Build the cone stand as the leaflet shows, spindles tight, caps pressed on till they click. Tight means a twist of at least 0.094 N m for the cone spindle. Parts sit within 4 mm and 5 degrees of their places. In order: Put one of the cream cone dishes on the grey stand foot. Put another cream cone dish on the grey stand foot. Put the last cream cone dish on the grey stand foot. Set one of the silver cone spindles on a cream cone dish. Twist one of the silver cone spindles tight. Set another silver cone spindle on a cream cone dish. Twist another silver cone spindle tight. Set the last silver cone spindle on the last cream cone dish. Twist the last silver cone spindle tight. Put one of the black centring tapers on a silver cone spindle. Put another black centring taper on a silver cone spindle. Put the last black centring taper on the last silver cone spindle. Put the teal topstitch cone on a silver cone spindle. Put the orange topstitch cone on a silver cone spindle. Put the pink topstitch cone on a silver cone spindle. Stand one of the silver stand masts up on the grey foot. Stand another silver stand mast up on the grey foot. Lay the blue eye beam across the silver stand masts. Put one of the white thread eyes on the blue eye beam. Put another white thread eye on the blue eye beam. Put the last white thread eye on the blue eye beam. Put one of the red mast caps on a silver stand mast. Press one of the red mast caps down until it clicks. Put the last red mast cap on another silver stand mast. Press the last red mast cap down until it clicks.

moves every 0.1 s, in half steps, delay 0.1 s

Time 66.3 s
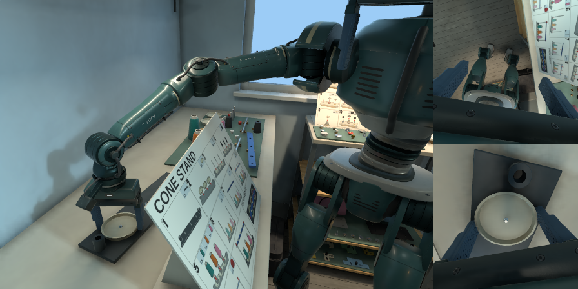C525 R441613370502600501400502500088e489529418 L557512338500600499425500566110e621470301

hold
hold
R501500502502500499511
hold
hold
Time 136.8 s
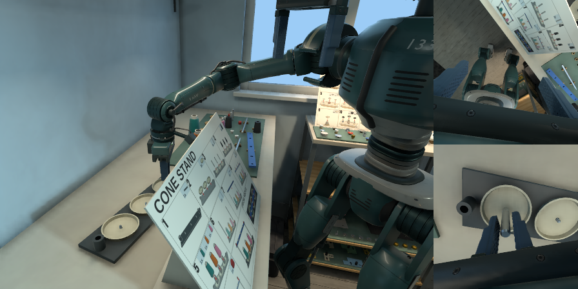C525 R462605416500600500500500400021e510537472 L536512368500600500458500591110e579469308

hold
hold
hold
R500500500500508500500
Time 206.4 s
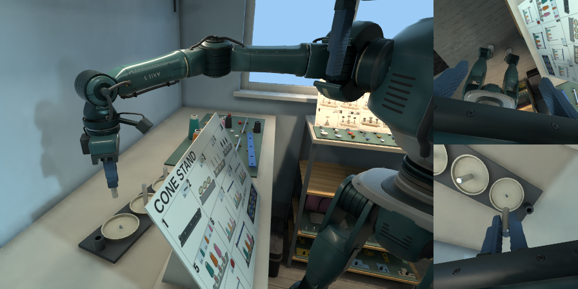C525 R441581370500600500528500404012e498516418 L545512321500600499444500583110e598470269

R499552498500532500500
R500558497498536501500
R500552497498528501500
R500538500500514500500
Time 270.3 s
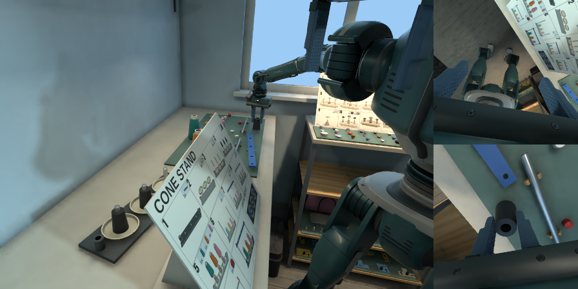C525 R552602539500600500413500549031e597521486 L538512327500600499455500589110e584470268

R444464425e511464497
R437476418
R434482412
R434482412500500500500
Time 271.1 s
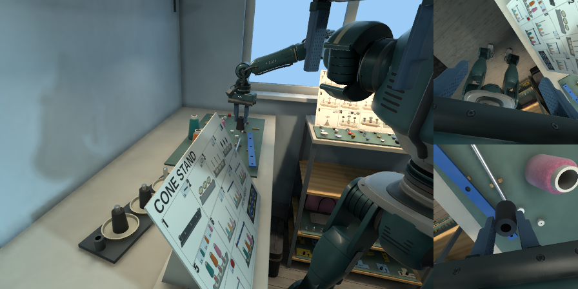C525 R527591504500600500413500549031e595510486 L538512327500600499455500589110e584469268

R435482414e456500506
R436482412e452502505
R436482412e448504504
R436482412500500503500
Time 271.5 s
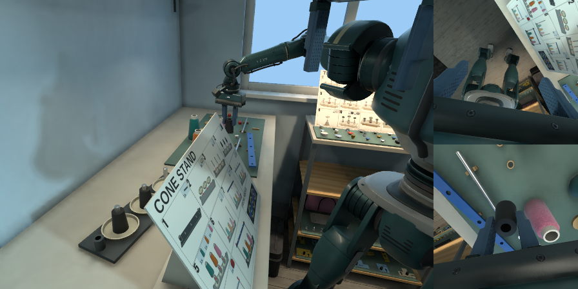C525 R513587485501600500413500549031e586509487 L538512327500600499455500589110e584469268

R437480415
R435480414
R435482414
R435482411
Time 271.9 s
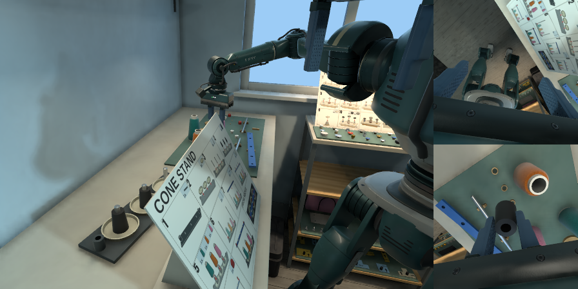C525 R501583469500600500413500549031e572510487 L538512327500600500455500589110e584470268

R436482412
R436482412
R436482412
R436480412
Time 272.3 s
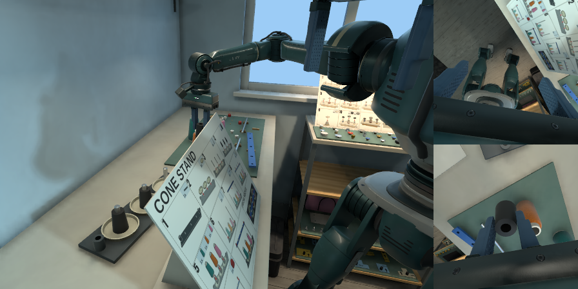C525 R486578448500600500413500549031e554513483 L538512327500600499455500589110e584469268

R437480415
R437482415499500501500
R441494419
R448508426e435508449
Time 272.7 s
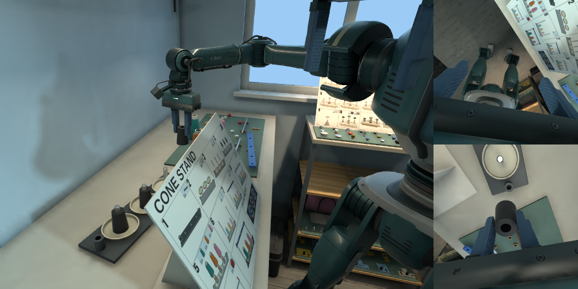C525 R472574430500600500413500549031e536517474 L538512327500600499455500589110e584469268

R467524453
R485532481
R497524497
hold
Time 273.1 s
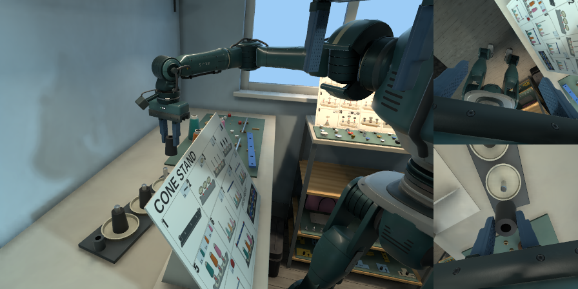C525 R466579421500600500413500549031e526519466 L538512327500600499455500589110e584469268

R501500501
hold
hold
hold
R491512486
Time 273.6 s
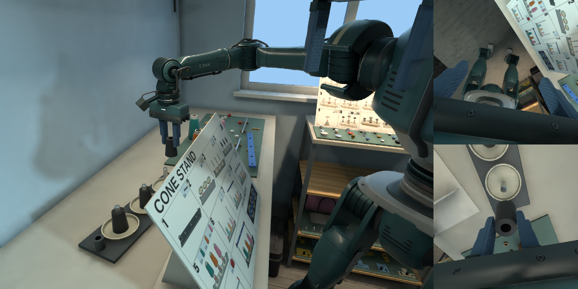C525 R466580422500600500413500549031e526519466 L538512327500600500455500589110e584469268

R483522474499500499500
R479526470500500497500
R480524474
R489520485499500499500
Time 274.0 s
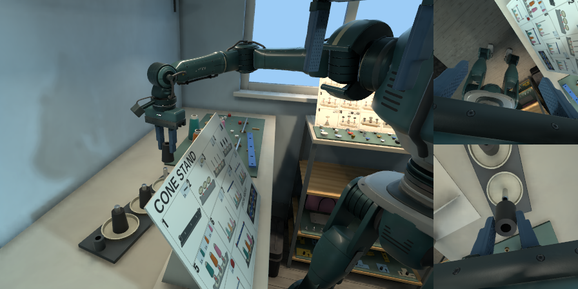C525 R464583417501600500413501549031e523521462 L538512327500600500455500589110e584469268

R497516494
R500516500
R500518500
R500522500
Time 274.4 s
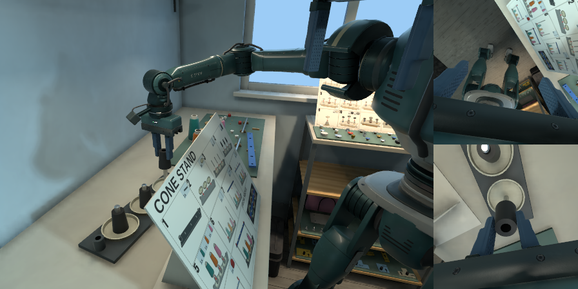C525 R462587415502600499413502549031e521522460 L538512327500600500455500589110e584469268

R501528499
R500540500
R501550501
R501554501
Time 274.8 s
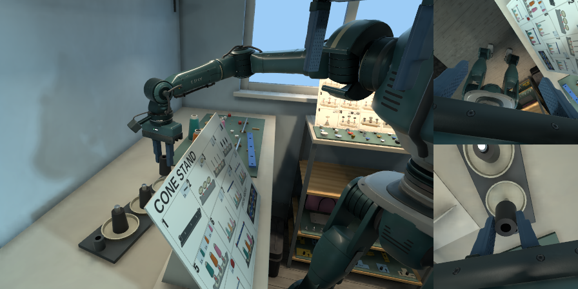C525 R462594415502600499413502549031e520524459 L538512327500600500455500589110e584469268

R500552500e492508490
R500540500
R500524500500500500513
R501512499
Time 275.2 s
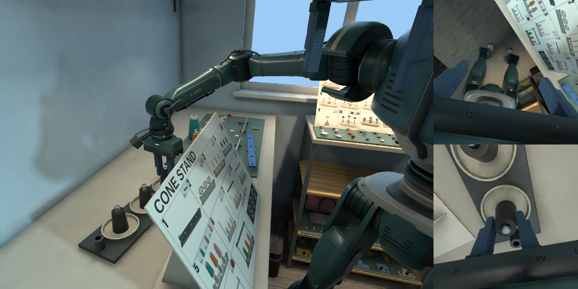C525 R462604415502600499413502549031e519526457 L538512327500600500455500589110e584470268

hold
R500500500
hold
hold
R500476500
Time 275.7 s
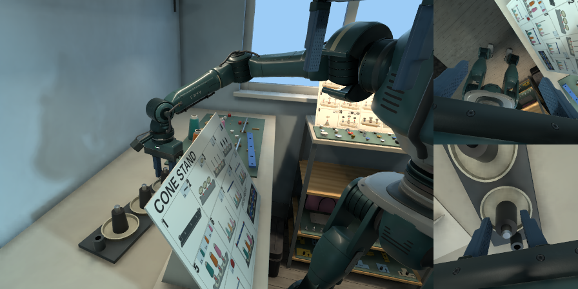C525 R462606415502600499413502549044e519527457 L538512327500600500455500589110e584470268

R500448503
R501422511
R503410527500500500520
R507420555
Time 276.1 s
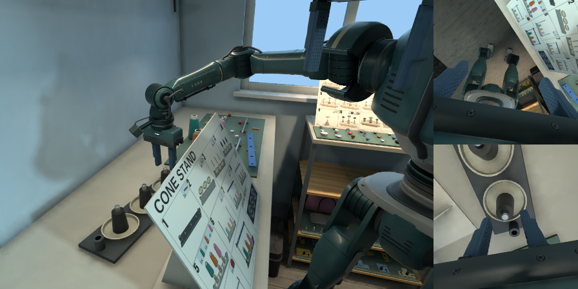C525 R462594417502600499413502549044e521524459 L538512327500600500455500589110e584470268

R512438582
R516464598
R518482605
R516492610503500500500
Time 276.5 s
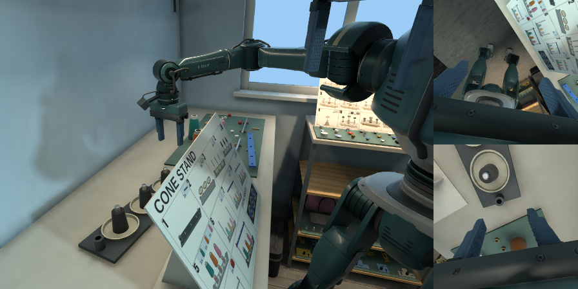C525 R465582435501600499413502549064e529519468 L538512327500600500455500589110e584470268

R516494610
R518496608
R518496611
R518496608
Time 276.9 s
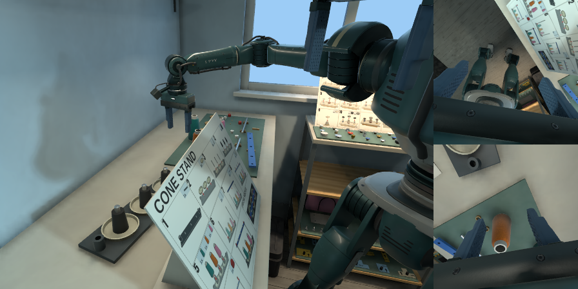C525 R469581458501600500413501549064e539517476 L538512327500600500455500589110e584470268

R518494608
R518494608
R518496608
R516496610
